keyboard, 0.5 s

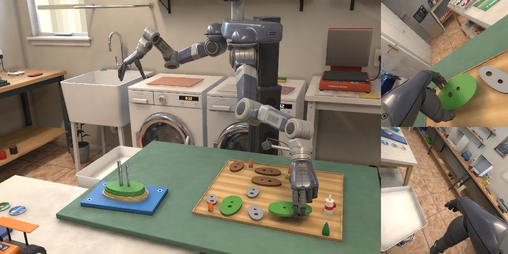R -312 378 1898, 0 100 0, -98 0 -21, 96, tips 15 -12 123, 21 106 124, 4 106 125, -13 107 122, -28 104 102. L 307 605 981, 6 100 -2, 17 1 99, 59, tips 15 -6 124, 24 -83 126, 6 -78 125, -10 -40 60, -21 -40 54. Base. Camera 657, -1 33 94, 100 3 0

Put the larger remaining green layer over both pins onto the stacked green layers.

R> w1 L> a104 r10 w72 q9 x15 ring 0 -2 -3 little -1 -2 -3
